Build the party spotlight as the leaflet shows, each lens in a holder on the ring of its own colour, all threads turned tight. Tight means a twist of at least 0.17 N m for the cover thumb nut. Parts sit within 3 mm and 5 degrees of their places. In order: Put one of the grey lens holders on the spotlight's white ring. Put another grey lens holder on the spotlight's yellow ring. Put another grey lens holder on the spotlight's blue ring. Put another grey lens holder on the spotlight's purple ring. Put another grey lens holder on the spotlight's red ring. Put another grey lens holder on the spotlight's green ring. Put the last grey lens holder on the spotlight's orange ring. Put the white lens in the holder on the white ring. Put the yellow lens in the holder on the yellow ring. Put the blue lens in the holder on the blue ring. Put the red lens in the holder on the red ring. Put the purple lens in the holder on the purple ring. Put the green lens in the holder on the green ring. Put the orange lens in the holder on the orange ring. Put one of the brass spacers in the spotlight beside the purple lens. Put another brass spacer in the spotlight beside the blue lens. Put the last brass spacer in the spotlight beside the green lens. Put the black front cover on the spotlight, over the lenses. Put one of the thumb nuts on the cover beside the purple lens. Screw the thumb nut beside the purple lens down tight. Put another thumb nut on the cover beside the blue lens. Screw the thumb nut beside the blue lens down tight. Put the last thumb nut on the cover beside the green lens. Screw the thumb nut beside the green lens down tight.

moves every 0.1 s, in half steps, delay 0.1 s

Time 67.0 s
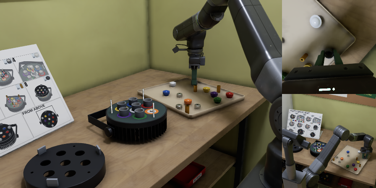C520 R556593552500600500521500598029e567493469

R488422473500504500500
R476428450500508500500
R463452425500512500500
R457470410500516500500
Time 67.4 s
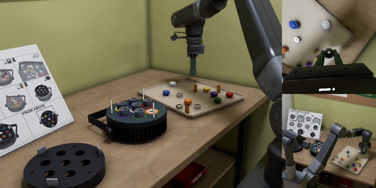C520 R551579542500600501526499597029e567483458

R453476404498516499500
R453478404498514499500
R455478406499514502500
R455476406499516502500
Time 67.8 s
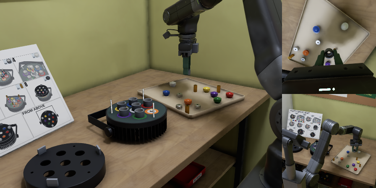C520 R541575522500600501537499593029e566474443

R455476406500516500500
R455478406500516500500
R455478406499516502500
R455478406499514502500
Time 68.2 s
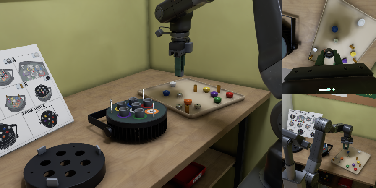C520 R531570501500600501549499587029e567467428

R455478406499514502500
R455480406498516499500
R455482406498516499500
R455486406499516502500
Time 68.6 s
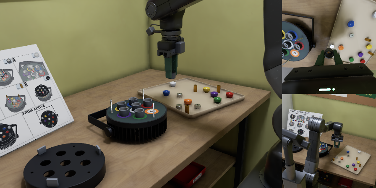C520 R520566481501600501558499581029e569463415

R455490406499514502500
R455494406499514502500
R453498404499516502500
R455504411499516502500
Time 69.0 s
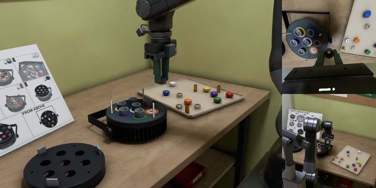C520 R510564460500600501568499574029e572462406

R461510421499514502500
R472522442497510500500
R483536466
R493546487
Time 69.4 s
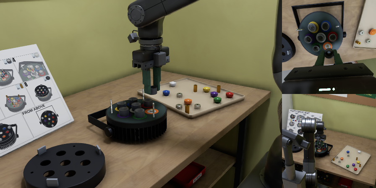C520 R504569447500600500573500568029e569462404

R498548496
R501538498502500501500
R500522500
hold
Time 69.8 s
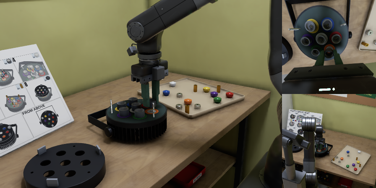C520 R503578446500600500573500568029e565463405

hold
R503500500
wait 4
R502500501
R503500502
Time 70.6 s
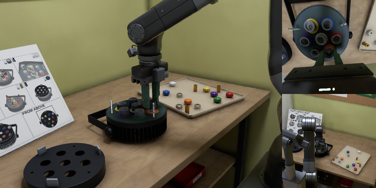C520 R504578446500600500573500568029e565463405

hold
hold
hold
R500504500
R501508498
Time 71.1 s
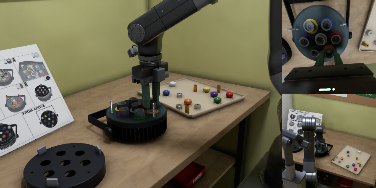C520 R504578447500600500573500568029e564463406

R501512498
R503512500
R502510501
R501508498
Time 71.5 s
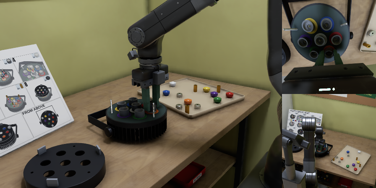C520 R504581447500600501573500568029e563464406

hold
hold
R501500498500500500511
hold
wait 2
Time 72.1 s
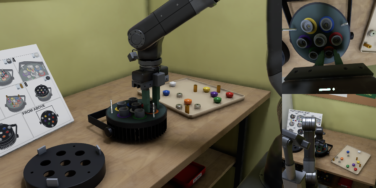C520 R504581447500600501573500568029e563464406

hold
hold
R502486501
R502464501
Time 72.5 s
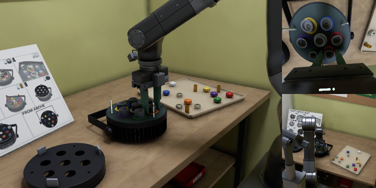C520 R504581447500600500573500568040e563464406

R502438507
R508420519
R514432544
R522464576498498499500
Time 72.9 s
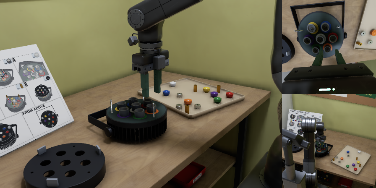C520 R505566452500600501573500568040e571462404

R524490598
R526500602500498500500
R527504601
R529506602503496500500
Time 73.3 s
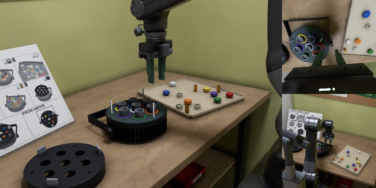C520 R511565473500600500572501570040e567464413

R529510602
R527514601501498498500
R527518601500498500500
R527520601
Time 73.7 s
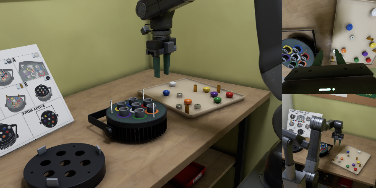C520 R516568496500600500570500571040e562468426

R527520598503498500500
R527518598503496500500
R527518598
R527518598500498500500
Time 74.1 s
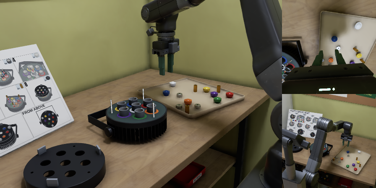C520 R522572518500600500569500573040e558476441

R527518598
R526520599503498500500
R527520595503496500500
R523520590
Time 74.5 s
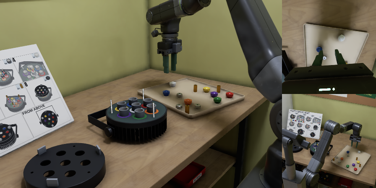C520 R528577540500600500567500574040e556487457

R520526572
R512538543
R505534517
R502520504
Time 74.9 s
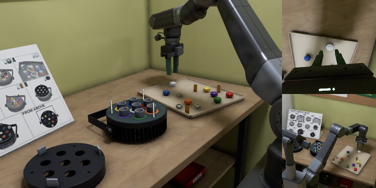C520 R531584551500600500567500574040e555495467

R501506498
hold
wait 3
R498498496
R499496494
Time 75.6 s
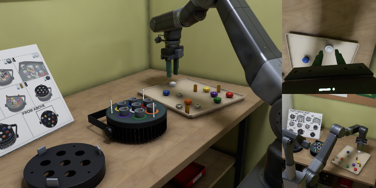C520 R531585551500600500567500574040e555495467

hold
hold
R500500497
hold
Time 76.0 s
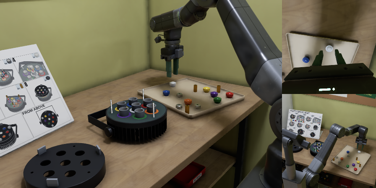C520 R531585551500600500567500574040e555495467

R500508497
R502524497
R504538498
R503540500
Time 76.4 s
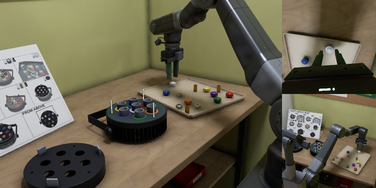C520 R531590551500600500567500574040e555497468

R501532498
R502518497
R502506497
hold
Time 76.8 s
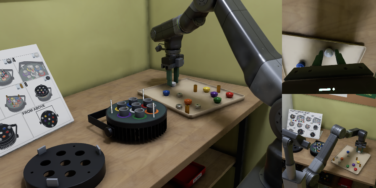C520 R532595551500600500567500574040e554498469

hold
hold
R500498497500500500460
hold
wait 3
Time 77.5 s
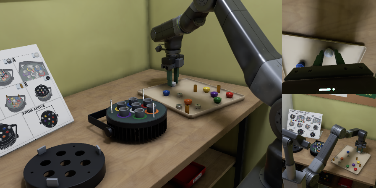C520 R531595551500600500567500574029e554498469

hold
R500486497
R500464497
R497440490
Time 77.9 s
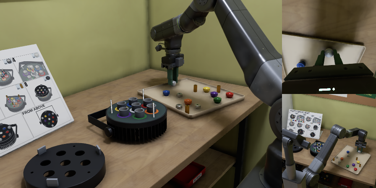C520 R531592551500600500567500574028e555497468

R491424475
R482428452
R471450426500502500500
R465468411
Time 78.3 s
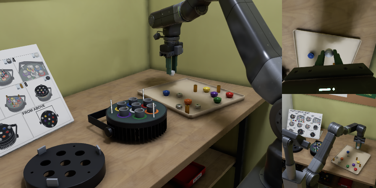C520 R528578542500600501567500574028e556488459

R465474406500502500500
R465476406
R465476406498502499500
R465478406
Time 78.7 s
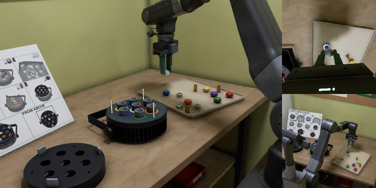C520 R520573521500600501569499573028e556478444

R465478406499502502500
R465476406499504502500
R465476406
R465478406500502500500
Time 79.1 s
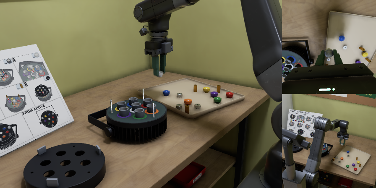C520 R512569501500600501570499571028e558471430

R465480406500502500500
R463482405
R463486405497502500500
R465492406
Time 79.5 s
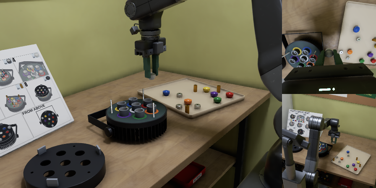C520 R503565480500600501571499570028e560467418

R465494406499502502500
R465496406500504500500
R465498406
R470506418
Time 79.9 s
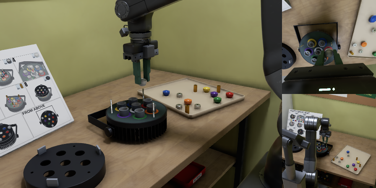C520 R495565459501600501573499569028e561465409

R477516439499502502500
R487528462
R494540482
R499536494
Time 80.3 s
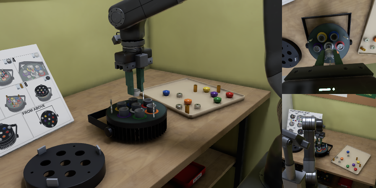C520 R492571450501600500573499568028e559465407

R501520498
R503506500
hold
hold
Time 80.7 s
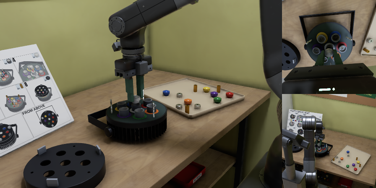C520 R492573450500600500573500568028e558465408

hold
hold
hold
R503500502
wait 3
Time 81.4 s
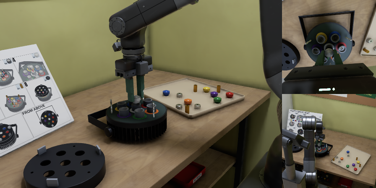C520 R492574450500600500573500568028e558465408

R501504498
R501510498
R503514500
R503514500
R502510501
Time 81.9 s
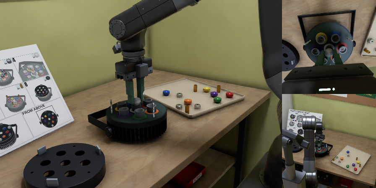C520 R492576450500600500573500568028e556466408

R500506500
hold
hold
R503500500
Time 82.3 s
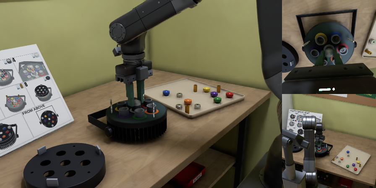C520 R492577450500600500573500568028e556466409

hold
hold
R503500500500500500512
hold
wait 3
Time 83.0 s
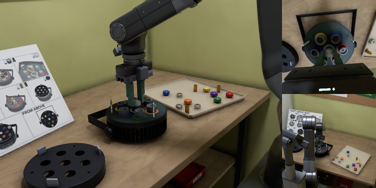C520 R492578450500600500573500568040e556466409

hold
R501490498
R501470498
R508450506
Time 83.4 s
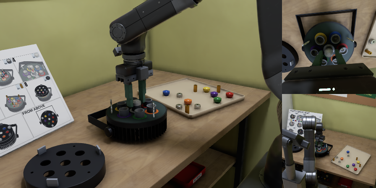C520 R492576450500600500573500568040e557466408

R523438523
R541446542500498500500
R558470562
R569492570500498500500
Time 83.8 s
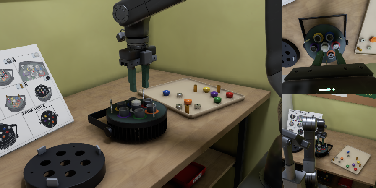C520 R498565457500600500573500569040e565463408

R573500573500496500500
R571504574
R571508574501498498500
R570512573501498498500
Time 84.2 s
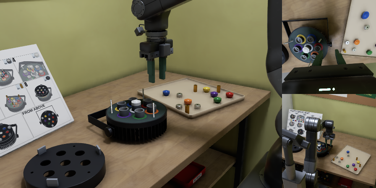C520 R513565473500600500571501570040e569463413

R570514573
R569516575501498498500
R570518573
R570520573502496501500
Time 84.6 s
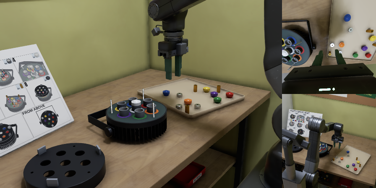C520 R529568490500600500570500571040e569465421

R570518573
R568518572501498498500
R568518572
R568520572501498498500
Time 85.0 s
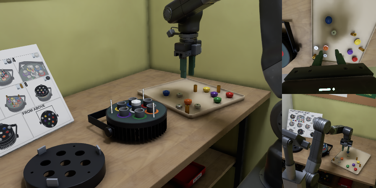C520 R544573506500600500569500573040e571468432

R571518571
R568518569503498500500
R563520565503496500500
R553526555
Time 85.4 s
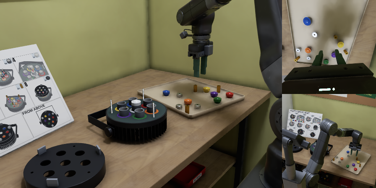C520 R559577522500600500567500574040e573473444

R534534534
R516536515
R503522502
R501508498500500500500
